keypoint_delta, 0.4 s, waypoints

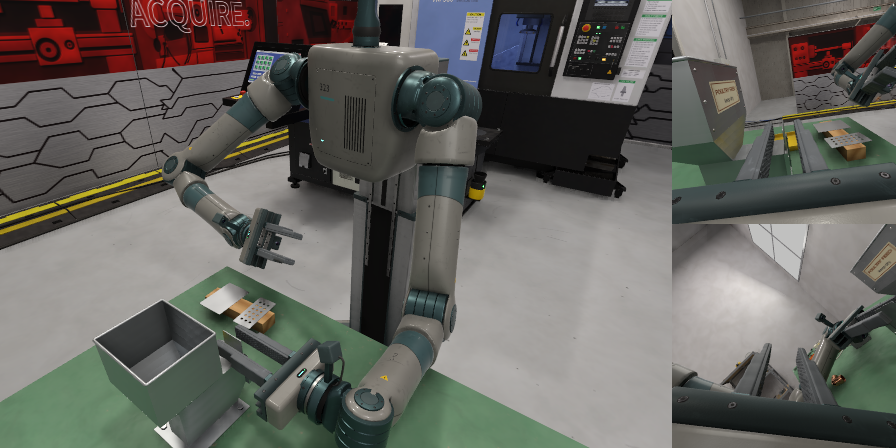R -84 406 641, 58 -29 -76, -28 80 -53, 40. L -168 484 470, -82 1 57, 57 0 82, 32. Camera 593, 1 48 88, 100 -1 0

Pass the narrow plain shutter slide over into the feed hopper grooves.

R500500500 L560484459500501501500501501
